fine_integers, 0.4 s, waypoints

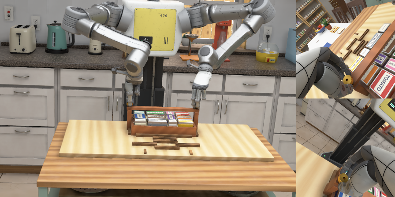R 535 -176 141, -1 0 -100, -98 17 1, 18, tips 16 33 134, 26 67 135, 7 67 135, -11 47 60. L 570 118 141, 1 2 -100, -89 45 0, 17, tips 16 -33 134, 26 -67 135, 7 -66 135, -11 -47 60. Base. Camera 2474 -484 715, -94 19 -27, 18 98 5
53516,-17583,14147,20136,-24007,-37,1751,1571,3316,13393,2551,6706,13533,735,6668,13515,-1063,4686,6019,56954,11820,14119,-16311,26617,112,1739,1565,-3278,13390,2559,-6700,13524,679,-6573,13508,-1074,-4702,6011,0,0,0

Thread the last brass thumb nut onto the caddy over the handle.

53494,-17663,14157,10008,-29760,-44,296,1571,5115,12839,2378,5800,13241,677,5770,13142,-1062,4694,6021,56901,11697,14095,-5920,30821,37,292,1474,-4918,12867,2416,-5868,13308,636,-5920,13252,-1073,-4709,6014,-14,3,-3
